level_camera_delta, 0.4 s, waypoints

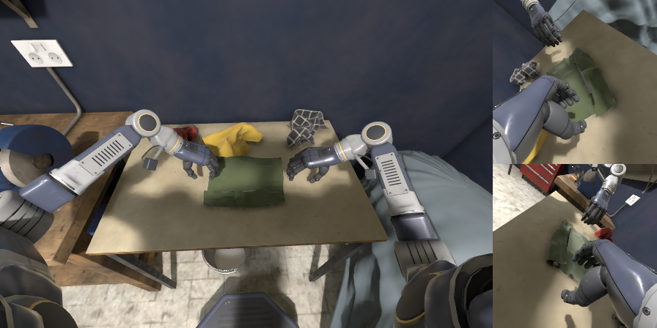R 184 526 378, -25 97 0, -97 -25 3, 60, tips 15 10 124, 21 84 125, 4 85 126, -13 84 122, -28 87 109. L -144 521 386, 1 100 1, -100 1 -6, 38, tips 15 -20 124, 21 -73 125, 4 -73 126, -12 -74 122, -28 -76 109. Base. Head -3 50. Camera 1402, 0 77 64, 100 0 0

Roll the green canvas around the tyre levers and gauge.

R504499494500493501501t501500501i500500501m500500500r500500500l500501500 L500499495500500500501t500500500i500500500m500500500r500500500l500500500 B500500500
